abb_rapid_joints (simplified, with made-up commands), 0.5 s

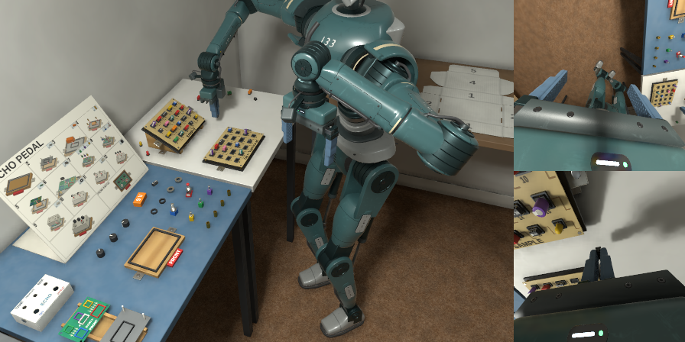R joints 81 73 -109 113 -104 66 82, 364 -348 903, -1 -1 -100, -63 -78 1, 6. L joints 125 83 -92 127 -66 112 -105, 292 338 1209, 0 0 -100, 43 -90 0, 110. Torso joints 487. Base. Camera 618 1064 1817, -21 -73 -65, -95 31 -4
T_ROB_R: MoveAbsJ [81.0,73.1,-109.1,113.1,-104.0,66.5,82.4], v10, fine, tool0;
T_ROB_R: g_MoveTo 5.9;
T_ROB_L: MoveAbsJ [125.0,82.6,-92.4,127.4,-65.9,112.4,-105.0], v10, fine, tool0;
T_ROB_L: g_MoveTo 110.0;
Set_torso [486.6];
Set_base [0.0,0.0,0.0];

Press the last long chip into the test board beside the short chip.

T_ROB_R: MoveAbsJ [80.3,66.3,-109.2,123.6,-110.1,70.0,58.0], v200, fine, tool0;
T_ROB_R: g_MoveTo 0.4;
Set_base [0.0,-0.1,0.0];
